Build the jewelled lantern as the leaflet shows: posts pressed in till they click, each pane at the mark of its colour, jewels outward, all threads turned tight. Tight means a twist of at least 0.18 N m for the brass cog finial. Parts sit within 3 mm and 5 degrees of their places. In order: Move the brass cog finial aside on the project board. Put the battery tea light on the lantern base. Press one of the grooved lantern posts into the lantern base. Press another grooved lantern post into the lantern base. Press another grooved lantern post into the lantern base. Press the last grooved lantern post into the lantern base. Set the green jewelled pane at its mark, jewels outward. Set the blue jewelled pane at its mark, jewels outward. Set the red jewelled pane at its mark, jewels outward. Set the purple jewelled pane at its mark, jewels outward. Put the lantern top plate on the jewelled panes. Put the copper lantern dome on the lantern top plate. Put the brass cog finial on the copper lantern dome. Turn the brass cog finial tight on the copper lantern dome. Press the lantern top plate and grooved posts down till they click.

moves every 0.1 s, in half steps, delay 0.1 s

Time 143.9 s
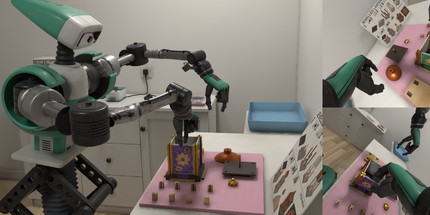C514 R514604560500600505529495596016t515532625i524563626m506562626r490541563l479539558e454562475 L553593620500600502422499562027t515485624i515428625m506457574r490460566l479461560e472543693

R484460411498550501500r500500502 L520534431500490500500t500501500i500502500e548498459
R485462417498554501500 L520534431499492498500t500499499i500506499m500500498r500499498l500500498e546494455
R486464423496554502500r500499501 L521536432499492498500t500497500i500501500m500499500r500499500l500499500e547490448
R489464424496554502500r500499501 L521536432499492498500m500500501r500500501l500500501e547492443
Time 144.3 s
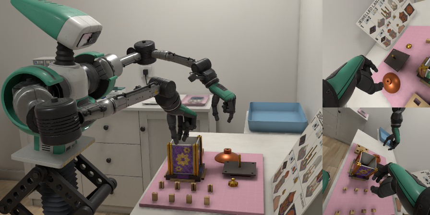C514 R511596542501600505561496579016t515531625i524562625m506563626r490541565l478539560e439556463 L558600605500600502418499557021t515480624i515433625m506457573r490460565l479461559e482540684

R488466422496554502500 L520536431499492498500l500500501e545494440
R486466419496554502500 L520534431499492498500i500502500
R487464416496554502500 L521534432500492500500t500497499i500505499m500500498r500499498l500500498
R487458412496550502500 L521536432499492498500t500498500i500501500m500499500r500499500l501500500
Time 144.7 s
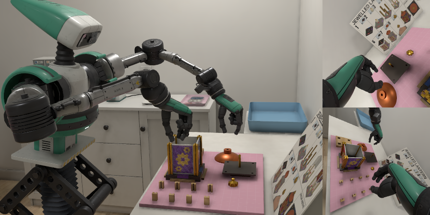C514 R508588525502600502586498550016t515531625i524562625m506563626r490540566l478539560e426552457 L562608591499600502415499552016t515476624i516432625m506457574r490460566l478461560e491539671

R488458409498542501500 L520540435499494498500i499498500
R487464421498524501500 L516544444m500500501r500500501
R490474442 L513544457e521514450
R495486469 L509540475
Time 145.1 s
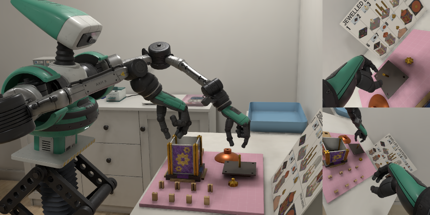C514 R505581508501600501596498527016t515531625i524562625m506563626r490540566l478539560e414551454 L565616578500600501413499550015t516474624i515432625m506456574r490459566l479461560e498542658

L504530491
L502516499
hold
hold
